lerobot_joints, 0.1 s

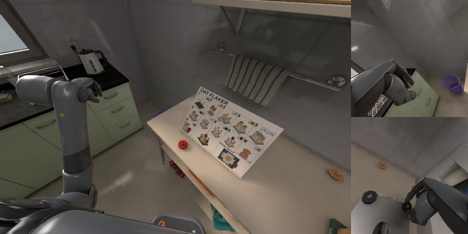R joints -44 24 55 123 40 -72 22, 159 -678 157, 1 0 -100, 54 -84 1, 8, tips 10 28 122, 25 60 124, 6 45 64, -14 42 57. L joints 10 20 22 136 14 -93 9, 501 421 317, 32 10 -94, -91 -24 -34, 14, tips 16 -31 123, 25 -62 124, 6 -62 124, -13 -40 66. Torso joints 693. Base. Camera 130 13 648, 68 11 -73, 16 -99 0
{"right_j1.pos": -44.3, "right_j2.pos": 23.9, "right_j3.pos": 55.5, "right_j4.pos": 123.3, "right_j5.pos": 39.6, "right_j6.pos": -72.1, "right_j7.pos": 21.7, "right_grip.pos": 8, "right_thumb_x.pos": 10.1, "right_thumb_y.pos": 28.4, "right_thumb_z.pos": 122.4, "right_index_x.pos": 24.7, "right_index_y.pos": 60.3, "right_index_z.pos": 124.3, "right_middle_x.pos": 5.6, "right_middle_y.pos": 45.0, "right_middle_z.pos": 63.8, "right_ring_x.pos": -13.5, "right_ring_y.pos": 42.5, "right_ring_z.pos": 56.8, "left_j1.pos": 9.7, "left_j2.pos": 20.3, "left_j3.pos": 21.7, "left_j4.pos": 135.7, "left_j5.pos": 14.2, "left_j6.pos": -93.3, "left_j7.pos": 8.9, "left_grip.pos": 15, "left_thumb_x.pos": 16.2, "left_thumb_y.pos": -31.4, "left_thumb_z.pos": 123.4, "left_index_x.pos": 24.9, "left_index_y.pos": -62.1, "left_index_z.pos": 124.3, "left_middle_x.pos": 5.6, "left_middle_y.pos": -62.0, "left_middle_z.pos": 123.9, "left_ring_x.pos": -13.1, "left_ring_y.pos": -40.0, "left_ring_z.pos": 66.2, "t1.pos": 693.4, "forward.pos": 0.0, "left.pos": 0.0, "turn_left.pos": 0.0}

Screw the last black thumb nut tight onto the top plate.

{"right_j1.pos": -42.6, "right_j2.pos": 23.4, "right_j3.pos": 54.0, "right_j4.pos": 123.8, "right_j5.pos": 32.7, "right_j6.pos": -75.2, "right_j7.pos": 29.5, "right_grip.pos": 0, "right_thumb_x.pos": 25.1, "right_thumb_y.pos": 68.4, "right_thumb_z.pos": 103.4, "right_index_x.pos": 21.8, "right_index_y.pos": 22.3, "right_index_z.pos": 100.5, "right_middle_x.pos": 5.6, "right_middle_y.pos": 45.0, "right_middle_z.pos": 63.7, "right_ring_x.pos": -13.4, "right_ring_y.pos": 42.5, "right_ring_z.pos": 56.7, "left_j1.pos": 9.6, "left_j2.pos": 20.3, "left_j3.pos": 21.7, "left_j4.pos": 135.9, "left_j5.pos": 14.2, "left_j6.pos": -93.4, "left_j7.pos": 9.0, "left_grip.pos": 15, "left_thumb_x.pos": 16.3, "left_thumb_y.pos": -30.6, "left_thumb_z.pos": 123.5, "left_index_x.pos": 25.2, "left_index_y.pos": -62.1, "left_index_z.pos": 124.3, "left_middle_x.pos": 5.6, "left_middle_y.pos": -61.5, "left_middle_z.pos": 123.9, "left_ring_x.pos": -13.2, "left_ring_y.pos": -39.9, "left_ring_z.pos": 66.0, "t1.pos": 693.5, "forward.pos": 0.0, "left.pos": 0.0, "turn_left.pos": 0.0}
